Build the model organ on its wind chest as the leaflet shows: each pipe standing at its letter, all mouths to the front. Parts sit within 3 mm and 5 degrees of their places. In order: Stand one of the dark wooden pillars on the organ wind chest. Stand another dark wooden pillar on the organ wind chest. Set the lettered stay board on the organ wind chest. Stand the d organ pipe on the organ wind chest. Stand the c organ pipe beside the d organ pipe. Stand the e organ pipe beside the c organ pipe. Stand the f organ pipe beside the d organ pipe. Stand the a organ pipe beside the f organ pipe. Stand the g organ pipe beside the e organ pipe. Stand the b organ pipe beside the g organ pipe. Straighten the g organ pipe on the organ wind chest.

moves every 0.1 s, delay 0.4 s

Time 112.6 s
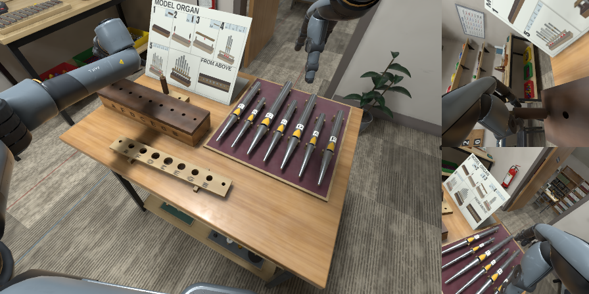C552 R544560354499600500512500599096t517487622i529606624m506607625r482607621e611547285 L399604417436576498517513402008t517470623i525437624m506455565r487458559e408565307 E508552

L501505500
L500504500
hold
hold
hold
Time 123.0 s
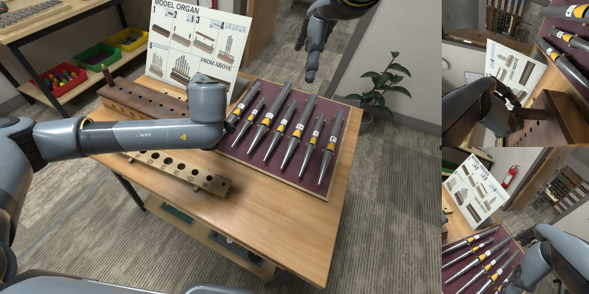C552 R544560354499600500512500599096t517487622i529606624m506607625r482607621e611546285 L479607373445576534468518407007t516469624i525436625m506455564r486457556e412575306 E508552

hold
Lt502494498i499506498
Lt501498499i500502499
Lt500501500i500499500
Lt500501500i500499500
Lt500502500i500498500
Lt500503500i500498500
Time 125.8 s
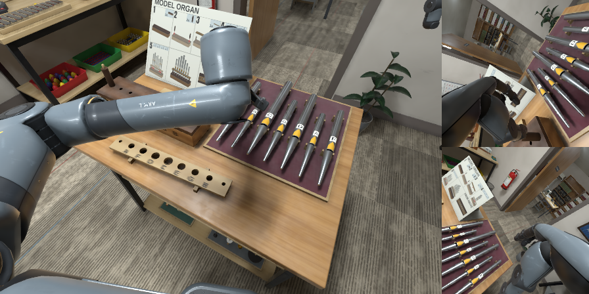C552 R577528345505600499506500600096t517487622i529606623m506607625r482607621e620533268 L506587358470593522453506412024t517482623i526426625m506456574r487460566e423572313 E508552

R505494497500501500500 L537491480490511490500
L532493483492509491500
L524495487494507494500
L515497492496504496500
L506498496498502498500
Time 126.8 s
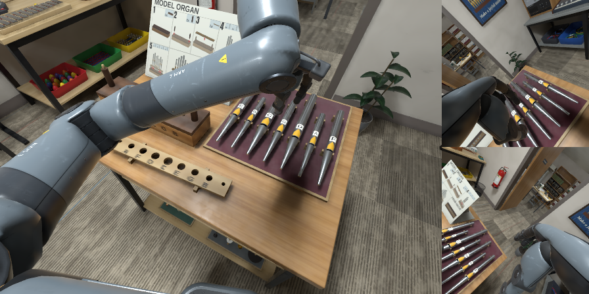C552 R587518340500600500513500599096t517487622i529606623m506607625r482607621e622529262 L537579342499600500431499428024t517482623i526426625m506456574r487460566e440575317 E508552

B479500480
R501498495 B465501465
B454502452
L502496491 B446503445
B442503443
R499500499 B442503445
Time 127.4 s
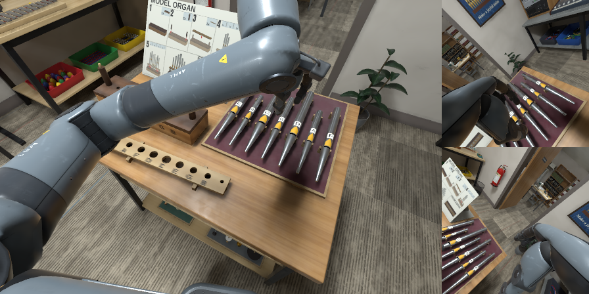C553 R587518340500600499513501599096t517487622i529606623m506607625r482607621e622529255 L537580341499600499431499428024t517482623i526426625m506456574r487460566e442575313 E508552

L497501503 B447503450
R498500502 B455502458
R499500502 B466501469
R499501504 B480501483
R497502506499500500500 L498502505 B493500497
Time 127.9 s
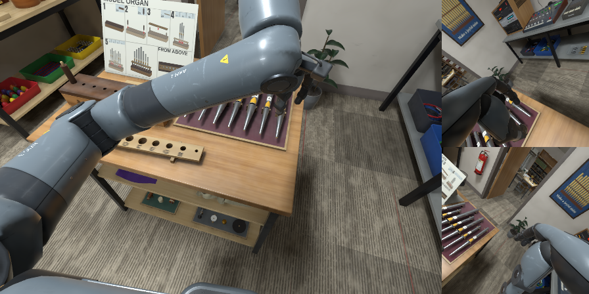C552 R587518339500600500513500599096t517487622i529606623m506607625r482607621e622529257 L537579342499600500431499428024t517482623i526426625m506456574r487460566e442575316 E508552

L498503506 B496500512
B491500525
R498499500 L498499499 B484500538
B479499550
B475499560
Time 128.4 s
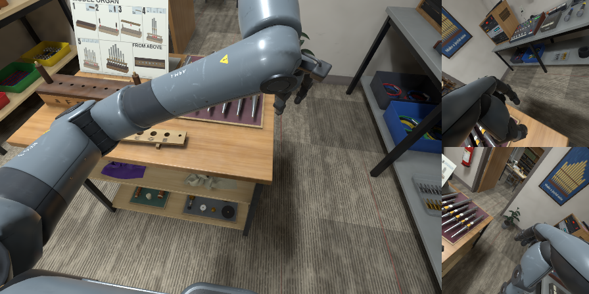C552 R587517340500600501513499599096t517487622i529606623m506607625r482607621e621529264 L537579342499600500431500428024t517482623i526426625m506456574r487460566e439575317 E508552

R498499500 L498500500 B471499567
B469498573
R500500500 B469498577
B469498575
B470498570
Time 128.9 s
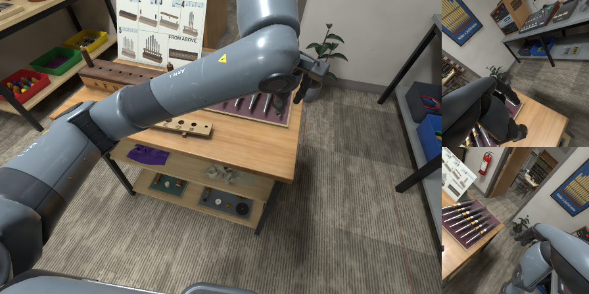C552 R586517340500600500513500599096t517487622i529606623m506607625r482607621e620529264 L536579342499600500431499428024t517482623i526426625m506456574r487460566e438575314 E508552

B472498565
B476499556
B481499544
R502501500 B486499532
B492500518
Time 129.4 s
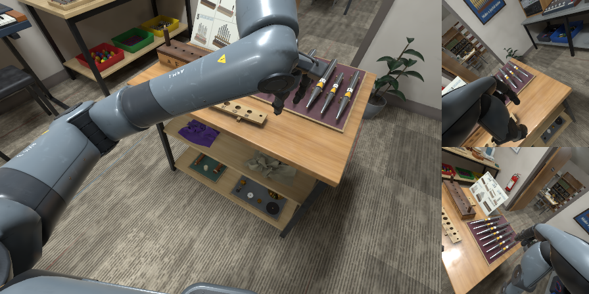C552 R586517340500600500513500599096t517487622i529606623m506607625r482607621e621529265 L536579342500600500431500428024t517482623i526426625m506456574r487460566e438575314 E508552

L502500500 B499500505
R503501501 L503500500500500500500 B508500500
B519500501
B530500504
R499502505 B540500506
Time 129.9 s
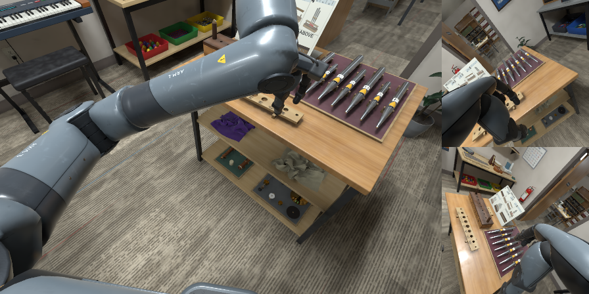C552 R586517340500600500513500599096t517487622i529606623m506607625r482607621e622529263 L536579342500600500431500428024t517482623i526426625m506456574r487460566e441575317 E508552

L499502504 B549500508
B556500509
B560500510
B562500510
B562500511
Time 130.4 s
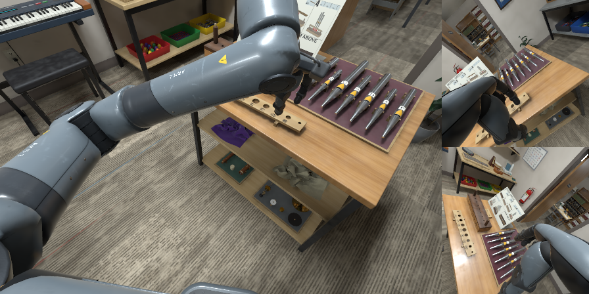C552 R587517340500600500513500599096t517487622i529606623m506607625r482607621e622529266 L537579342500600500431500428024t517482623i526426625m506456574r487460566e441575320 E508552

B561500511
B558500510
B552500509
B545500508
B536500506
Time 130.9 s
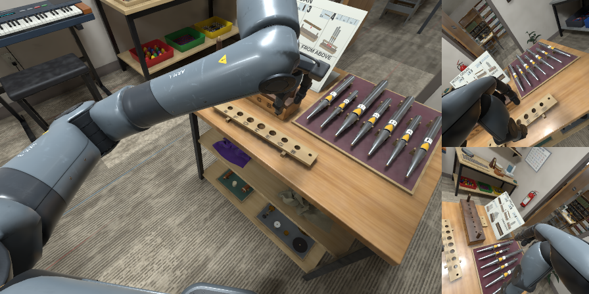C553 R587518340500600500513500599096t517487622i529606623m506607625r482607621e622529266 L537579342500600500431500428024t517482623i526426625m506456574r487460566e440575319 E508552

B526500504
B515500503
hold
hold
hold
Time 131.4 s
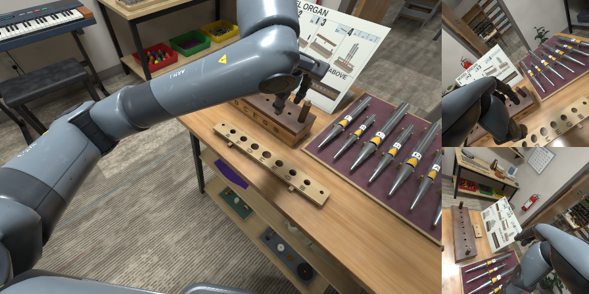C553 R587518340500600500513500599096t517487622i529606623m506607625r482607621e622529263 L537580342500600499431499428024t517482623i526426625m506456574r487460566e440575317 E508552

hold
hold
hold
hold
hold
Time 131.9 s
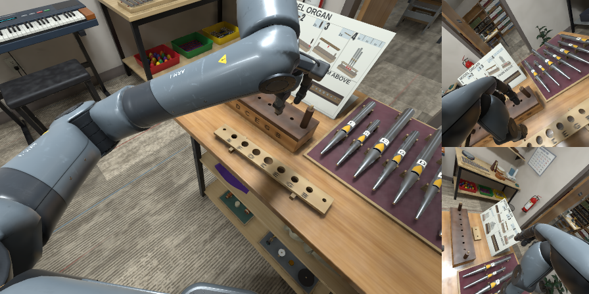C552 R587517340500600500513500599096t517487622i529606623m506607625r482607621e622529263 L537579342500600500431500428024t517482623i526426625m506456574r487460566e441575317 E508552

E495497
E473485
E442467
E412450
E397441
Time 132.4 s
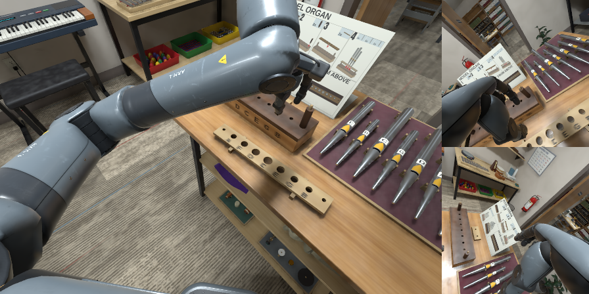C552 R587518340500600500513500599096t517487622i529606623m506607625r482607621e622529263 L537579342500600500431500428024t517482623i526426625m506456574r487460566e440575317 E508552

E401443
E425457
hold
hold
hold
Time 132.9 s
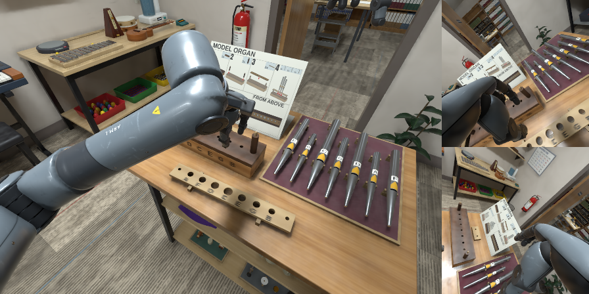C538 R534522363500600500470500595096t517487622i529606623m506607625r482607621e598534308 L487584344500600500468500405024t517482623i526426625m506456574r487460566e411580280 E483538

hold
hold
hold
hold
R500501500 L500501500
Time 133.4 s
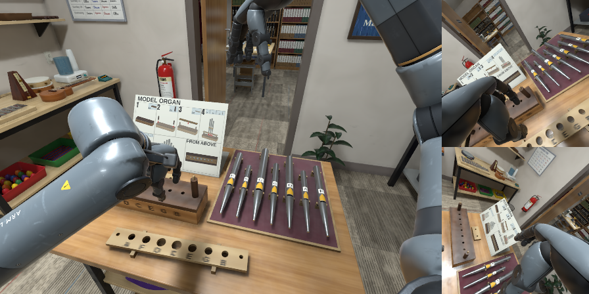C533 R514524365500600500456500590096t517487622i529606623m506607625r482607621e585536320 L471586340500600500482500402024t517482623i526426625m506456574r487460566e404582266 E475533

R500506500e500506500 L500506500e500506500
R500514500e500514500 L500514500e500514500
R500520500e501520500 L500520500e500520500
R500525500e502522499 L500525500e500523498
R500523500e502521499 L500523500e500521499
R500519500e500519500 L500519500e500519500
R500518499e500519500 L500518499e500519500
R500518500e500519500 L500519499e500519500
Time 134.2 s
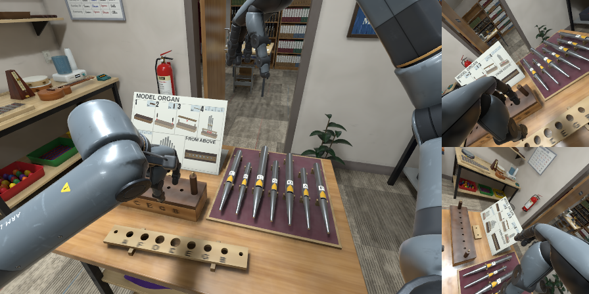C533 R514525365500600500456500590096t517487622i529606623m506607625r482607621e586538320 L471587340500600500482500402024t517482623i526426625m506456574r487460566e404583265 E475533

R500519500e500519500 L500520500e500519500
R500518500e500519500 L500518500e500519500
R500518500e500519500 L500518500e500519500
R500519500e500519500 L500518500e500519500
R500516500e499518500 L500516500e500517501
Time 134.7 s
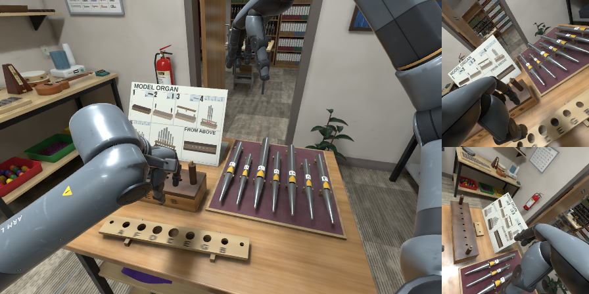C533 R514526366500600500456500590096t517487622i529606623m506607625r482607621e586538320 L471588340500600500482500402024t517482623i526426625m506456574r487460566e404584265 E475533

R500509500e496514501 L500510500e500513502
R500503499
hold
L500499499
hold
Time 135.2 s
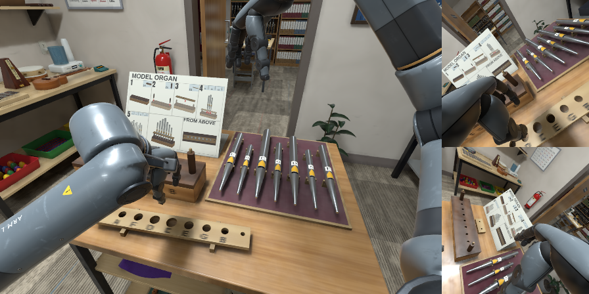C533 R514525366500600500456500590096t517487622i529606623m506607625r482607621e585537320 L471587340500600500482500402024t517482623i526426625m506456574r487460566e404582266 E475533

hold
L498513498499498500500
L496524496499497499500
L497528498500499499500
L498527499501501501500
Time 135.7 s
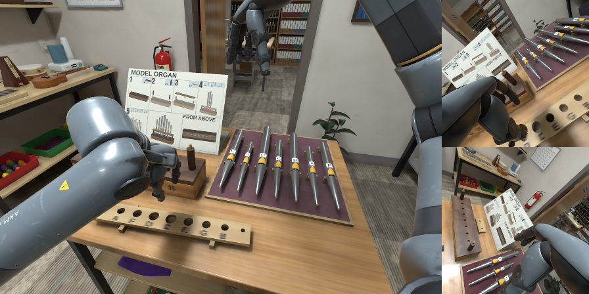C533 R514524365500600500456500590096t517487622i529606623m506607625r482607621e585536320 L471585340500600500482500402024t517482623i526426625m506456574r487460566e404581266 E475533

L499517500501501501500
L499506500
hold
hold
hold
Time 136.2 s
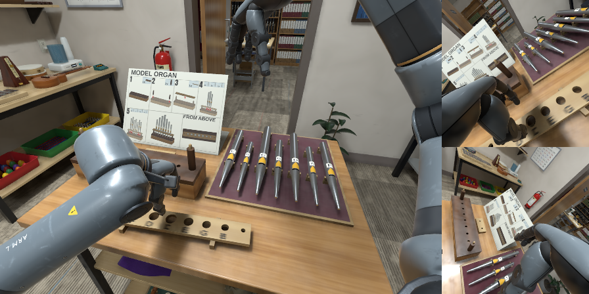C533 R514524365500600500456500590096t517487622i529606623m506607625r482607621e585536320 L469598339500600500483500401024t517482623i526426625m506456574r487460566e403588261 E475533

Lt500503501i500495502m500500505
Lt500513502i501487502m500495522
Lt500523500i502477500m500473542
Lt500526498i502477498m500448543
Lt500519497m500448526
Li501491497m500462507
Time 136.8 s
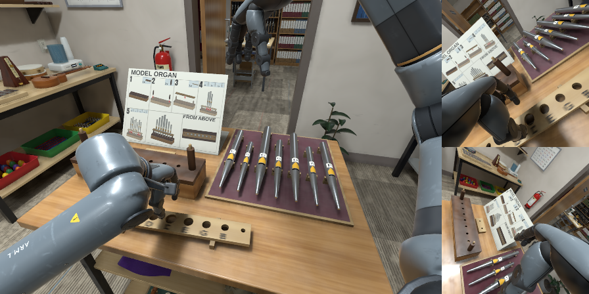C533 R514524365500600500456500590096t517487622i529606623m506607625r482607621e585536320 L469598339500600500483500401032t517486625i527420627m506456582r487460566e402588261 E475533

Lm500482500
hold
L500501500t500498501i500501500m500504500
L501505500t500493502i499506500m500511500
L501510501500501500500t500489502i499510500m500511500
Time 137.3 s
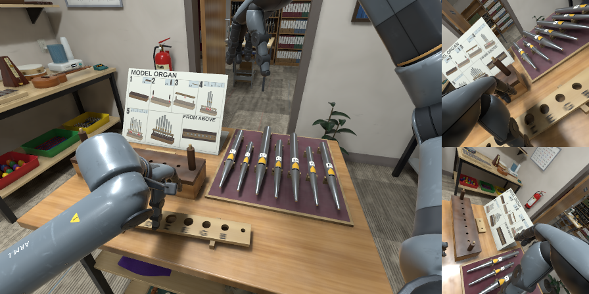C533 R514524365500600500456500590096t517487622i529606623m506607625r482607621e585536320 L469598339500600500483500401096t517512622i529397625m506396625r487460566e402588261 E475533

L501516501t500487501m500511500
L500522501i500501499m500505500
L500524501501500500500i500502500m500504500
L500523500t500505499i500501500
L500518500t500499501i500506500m500505500r500500499
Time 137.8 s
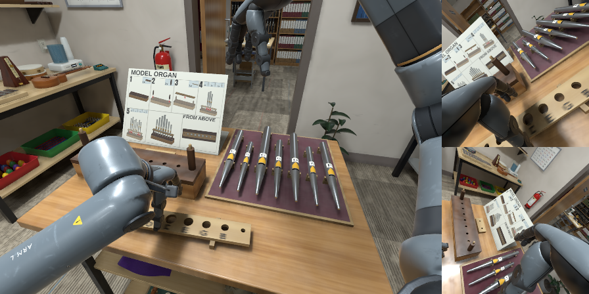C533 R514524365500600500456500590096t517487622i529606623m506607625r482607621e585536320 L470601339500600500482500402083t517505624i528407625m506404625r487460566e402590260 E475533

L500513500t500501500i500499500m500500499r500500501
L500506500t500493500i501500500m500502500r500500499
L500502500t500490500i500501500m500503500r500500497
Lt500487500i500505500m500505500r500500497
Lt500503499i500500499m500498500r500500502
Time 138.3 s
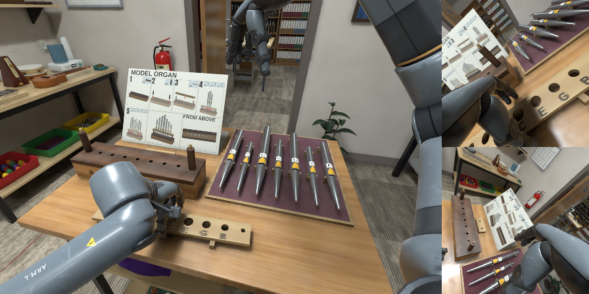C533 R514524365500600500456500590096t517487622i529606623m506607625r482607621e585536320 L470613339500600500482500402071t517499624i527411625m506412625r487460566e403594256 E475533

Li500498500
Lt500503499i500502500m500503500
Lt500496500i499505500m500505500
Li500504500m500505500
Lt500495500i500505500m500505500
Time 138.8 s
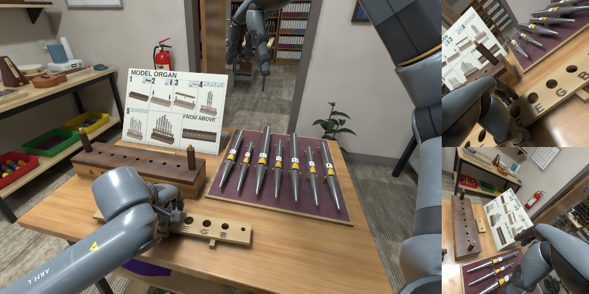C533 R514524365500600500456500590096t517487622i529606623m506607625r482607621e585536320 L470614339500600501482500402062t517491624i527412625m506413625r487460565e402595256 E475533

Lt500496500i500505500m500505500
Lt500496500m500501500
Lt500501500i500501500m500499500
Lt501490499i500504500m500505499r500500499
Lt501479497i499510499m500511498r500500497
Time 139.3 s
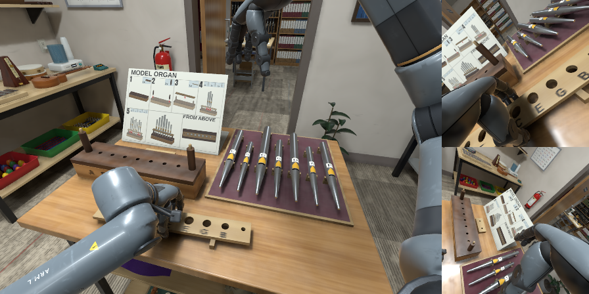C533 R514524365500600500456500590096t517487622i529606623m506607625r482607621e585536320 L470614339500600500482500402055t517489624i527417625m506418625r487460567e402595256 E475533

Lt502470494i499514498m500515496
L500499500i499514498r500500497
L500495500t502470494i499516498m500516497r500500497
L500489500r500500497
L500478500t503470494r500500497
L498466502m500515496r500500497
L494458507500501499500
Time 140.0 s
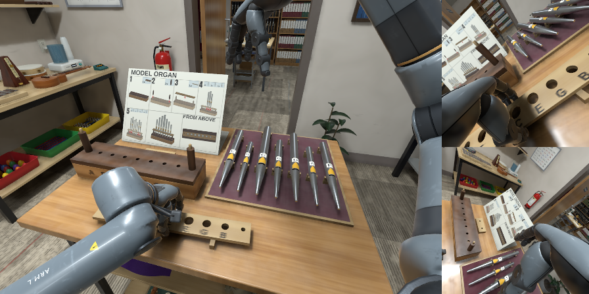C533 R514524365500600500456500590096t517487622i529606623m506607625r482607621e585536320 L470613339500600500482500402050t516487623i527420625m506420624r487460563e403594256 E475533

L490454514499502499500r500499497
L484456522499502499500
L480459528500502498500
L477464533r500499499
L476467535500501499500
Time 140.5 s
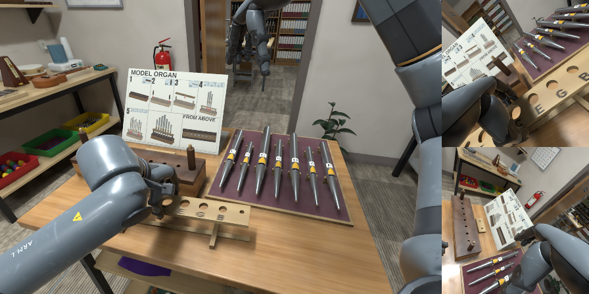C533 R514524365500600500456500590096t517487622i529606623m506607625r482607621e585536320 L467595343501600500481500402050t516487624i526421625m506421625r487460559e403586262 E475533

L475470537
L474472539501502500500
L473476539501502501500
L472480539
L472490538501501502500
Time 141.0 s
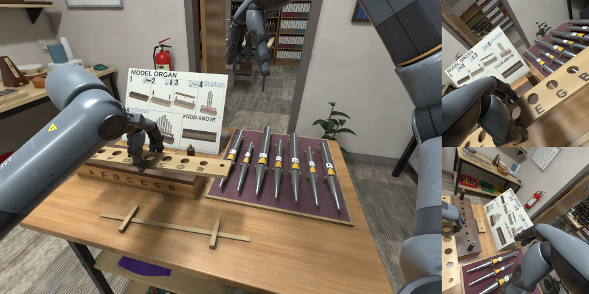C533 R514524365500600500456500590096t517487622i529606623m506607625r482607621e585536320 L454575361503600499479500402050t516487624i526421625m506421625r487458557e406571271 E475533

L474499534
L481507524
L488510514501500501500
L494507506
hold
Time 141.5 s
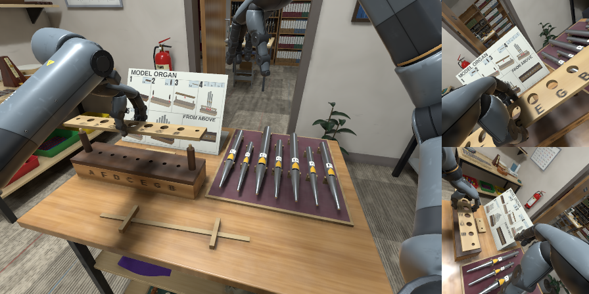C533 R514524365500600500456500590096t517487622i529606623m506607625r482607621e585536320 L439567382501600499476499403050t516487624i526421625m506421625r487458557e416556279 E475533

Lt505469494r500499500
hold
hold
L499501500
L499502500
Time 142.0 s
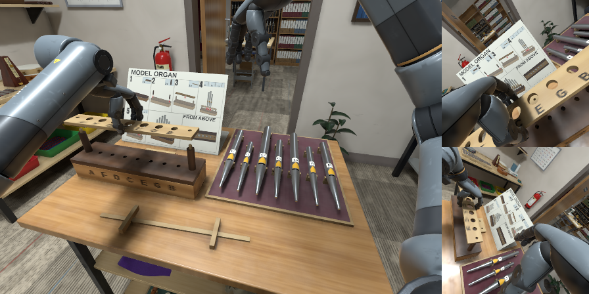C533 R514524365500600500456500590096t517487622i529606623m506607625r482607621e585536320 L435570386500600500476500403050t517487624i527421625m506421625r486458557e419555280 E475533

L500504500t502470493
L500505499
L499505499501500501500
L499505500
L499505500
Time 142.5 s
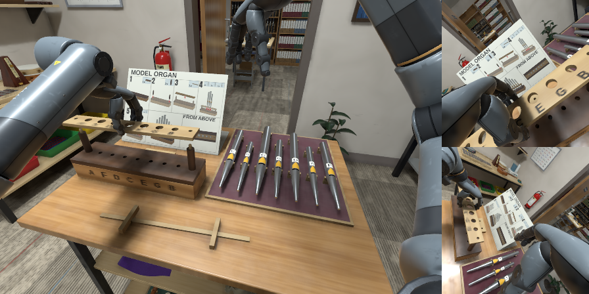C533 R514524365500600500456500590096t517487622i529606623m506607625r482607621e585536320 L435571386500600500476500403050t518487624i527420625m506421625r486457557e418556280 E475533

L500504500500499500500
L499504500
L499505500501500501500
L499505500
L500505499e496501498
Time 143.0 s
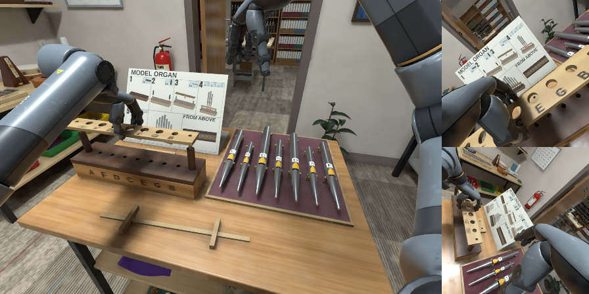C533 R514524365500600500456500590096t517487622i529606623m506607625r482607621e585536320 L435574386499600501476501403050t518487624i527420625m506421625r486457557e417558280 E475533

L500504499
L500504500
L500506500
L500506500
L499507499
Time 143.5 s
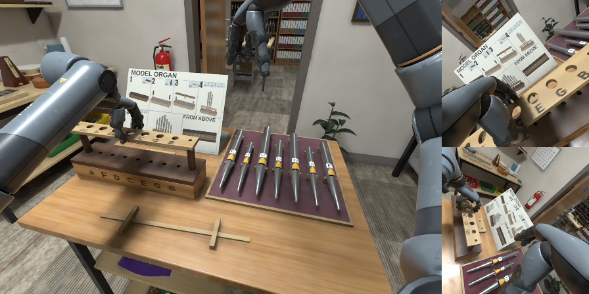C533 R514525365500600500456500590096t517487622i529606623m506607625r482607621e586536320 L434578386499600502476501403050t518487624i527420625m506421625r486457557e416560279 E475533

L499508500
L499500501t501470494
hold
hold
hold
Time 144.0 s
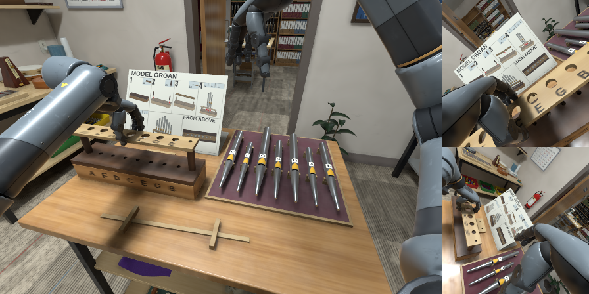C533 R514525365500600500456500590096t517487622i529606623m506607625r482607621e586536320 L434579386499600503476502403050t517487623i527420625m506421625r486457557e415561279 E475533

hold
hold
hold
hold
L500498499500499500500
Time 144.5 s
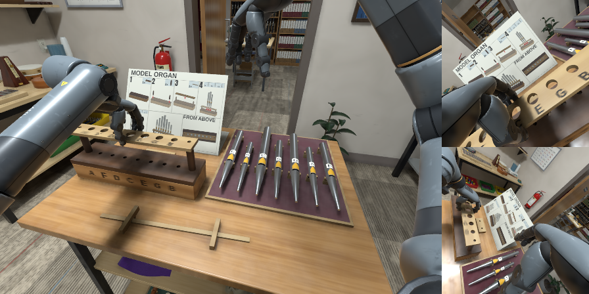C533 R514525365500600500456500590096t517487622i529606623m506607625r482607621e586536320 L434579386499600501476501403050t516487623i526421625m506421625r486457557e416561279 E475533

L500497498t504469493
L501498498
hold
L500502500
L500503500
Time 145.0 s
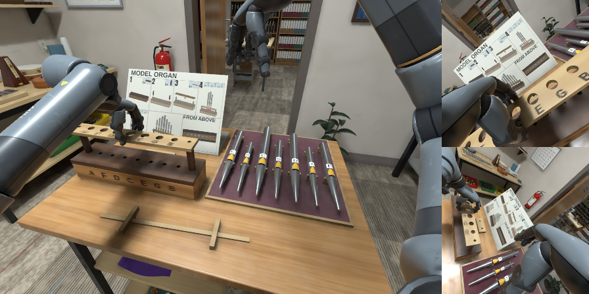C533 R514525365500600500456500590096t517487622i529606623m506607625r482607621e586536320 L434578386499600501477501403050t516487623i526421625m506421625r486457557e416561279 E475533

L500504499
L500503499
L500502500
L501501500
hold
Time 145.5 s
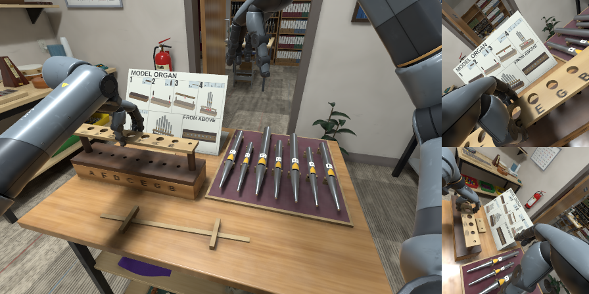C533 R514525365500600500456500590096t517487622i529606623m506607625r482607621e586536320 L434580386499600501477501403050t516487623i526421625m506421625r486457557e415562278 E475533

hold
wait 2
L499500500
L499501500
L500502499
L500502499
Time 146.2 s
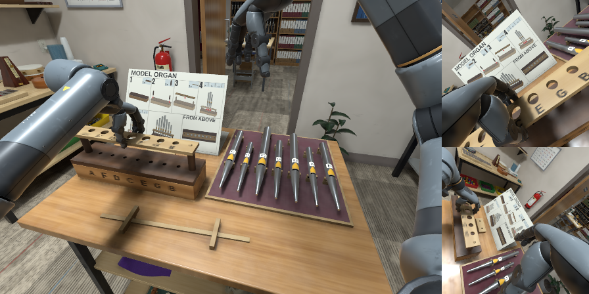C533 R514525365500600500456500590096t517487622i529606623m506607625r482607621e586536320 L435581386499600501477501403050t516487623i526421625m506421625r486457557e415562278 E475533

L500501500
hold
hold
L500500499t503474495i499513498m500513497
Lt501489499i500505499m500505499
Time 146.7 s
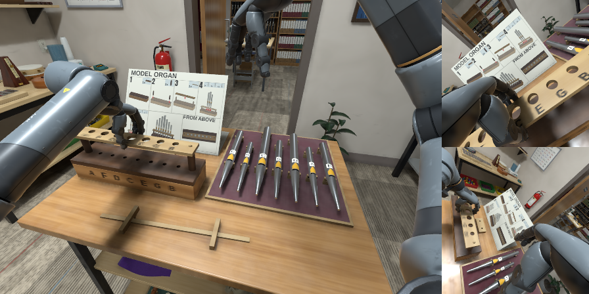C533 R514525365500600500456500590096t517487622i529606623m506607625r482607621e586536320 L434582386499600501477501403050t516487623i526421625m506421625r486457557e415563278 E475533

Lt500501500i500499500m500499500
Lt500501500i500499500
Lt500501500i500498500m500499500
Lt500501500i500498500m500498500
Lt500504500i500496500m500496500
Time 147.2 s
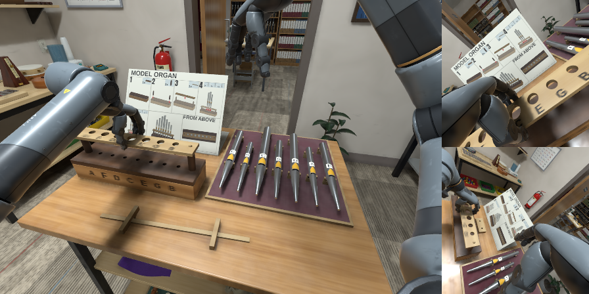C533 R514525365500600500456500590096t517487622i529606623m506607625r482607621e586536320 L435582386499600501477501403051t516488623i527420625m506420625r486457557e415563278 E475533

Lt500508500i501492500m500490500r500501504
Lt501506500i501494500m500493500r500503506
Lm500497500r500502507
L500499500r500501505
L500493500t500499500r500500504
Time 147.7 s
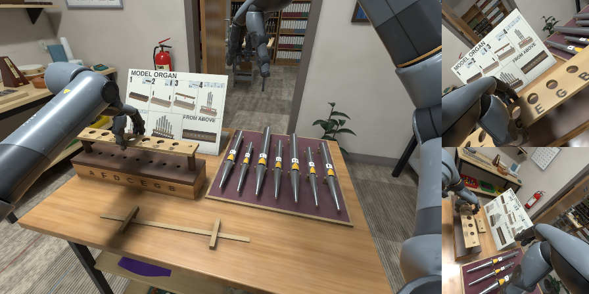C533 R514525365500600500456500590096t517487622i529606623m506607625r482607621e586536320 L435582386499600501477501403059t516492624i527416625m506416625r486457557e415563278 E475533

L500485500
L499474498
L496465495500498500500
L485467486499495500500
L473474476499493500500
